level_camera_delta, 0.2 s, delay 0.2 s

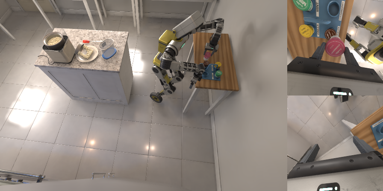R 415 1192 742, 0 100 0, 56 0 83, 110. L 600 1168 1058, 0 100 1, -97 0 24, 60. Base. Camera 2204, -3 89 46, 100 4 0

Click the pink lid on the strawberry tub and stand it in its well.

R500500500500500500500 L487524405499500500486 B500500500
